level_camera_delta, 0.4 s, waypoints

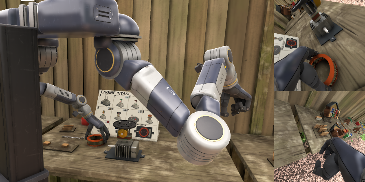R 340 222 736, 0 100 0, 86 0 51, 11, tips 17 29 107, 18 66 108, 6 44 74, -10 40 66, -21 39 59. L -213 506 1159, 0 100 0, -98 0 20, 96, tips 16 14 121, 21 -101 126, 4 -96 125, -13 -93 122, -28 -106 101. Base. Camera 533, 1 18 98, 100 -3 0

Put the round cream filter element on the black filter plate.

R500500500500500500501t499500500i500500500m500500500r500500500l500500500 L500469500500500500487t498495501i500504501m500510500r500500500l500500500
